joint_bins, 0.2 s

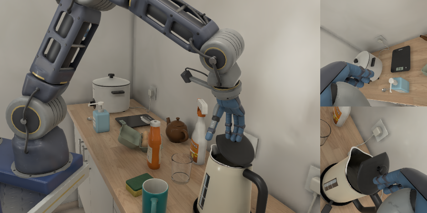R joints 77 22 -15 98 32 53 -78, 265 -617 305, -21 12 -97, 84 -49 -25, 81, tips 13 -10 103, 18 89 104, 3 90 105, -11 90 102. L joints -15 -13 19 104 -19 59 41, 521 -59 513, 0 0 -100, -100 0 0, 81, tips 13 10 103, 18 -89 104, 3 -89 105, -11 -90 102. Torso joints 655. Camera -315 -626 552, 92 26 -30, 29 -96 5

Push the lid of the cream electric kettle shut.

111 129 126 139 113 118 148 255 128 128 128 128 128 128 128 128 128 128 128 128 128 128 128 128 128 128 128 255 128 128 128 128 128 128 128 128 128 128 128 128 128
